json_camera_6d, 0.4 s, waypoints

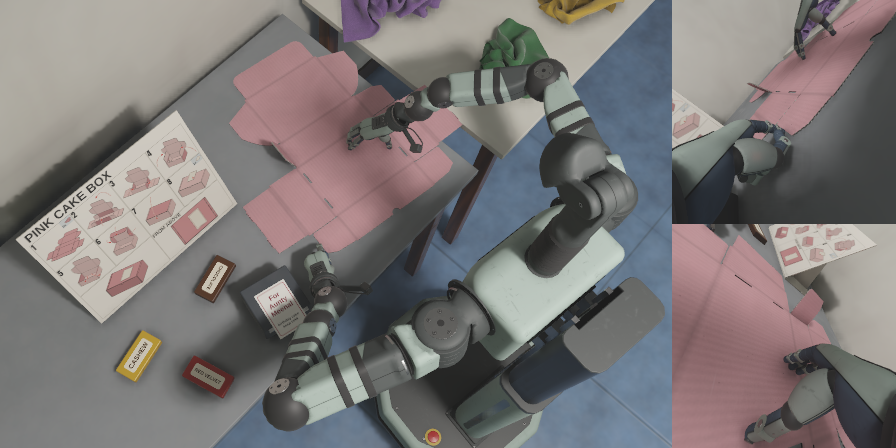R 86 -198 1779, -6 37 93, -100 -1 -6, 81, tips 12 -10 103, 18 89 104, 3 88 106, -11 90 102. L -29 103 1672, 5 17 98, 39 91 -17, 0, tips 28 -65 79, 22 -91 103, 4 -34 54, -9 -31 49. Base. Camera 1585, 2 -38 -93
{"right": {"position": [0.086, -0.198, 1.779], "rotation": [0.008, 0.929, -0.369, -0.998, -0.013, -0.055], "gripper": 0.081, "thumb": [0.012, -0.010, 0.103], "index": [0.018, 0.089, 0.104], "middle": [0.003, 0.088, 0.106], "ring": [-0.011, 0.090, 0.102]}, "left": {"position": [-0.029, 0.103, 1.672], "rotation": [0.921, -0.388, 0.024, 0.386, 0.906, -0.173], "gripper": 0.000, "thumb": [0.028, -0.065, 0.079], "index": [0.022, -0.091, 0.103], "middle": [0.004, -0.034, 0.054], "ring": [-0.009, -0.031, 0.049]}, "base": [0.000, 0.000, 0.000]}

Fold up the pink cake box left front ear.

{"right": {"position": [0.090, -0.190, 1.794], "rotation": [0.007, 0.927, -0.376, -0.999, -0.009, -0.041], "gripper": 0.081, "thumb": [0.015, -0.006, 0.104], "index": [0.018, 0.089, 0.104], "middle": [0.002, 0.094, 0.105], "ring": [-0.011, 0.090, 0.102]}, "left": {"position": [-0.025, 0.095, 1.663], "rotation": [0.924, -0.381, 0.019, 0.378, 0.908, -0.180], "gripper": 0.000, "thumb": [0.027, -0.066, 0.079], "index": [0.028, -0.093, 0.101], "middle": [0.004, -0.034, 0.054], "ring": [-0.008, -0.031, 0.049]}, "base": [0.000, 0.000, 0.000]}
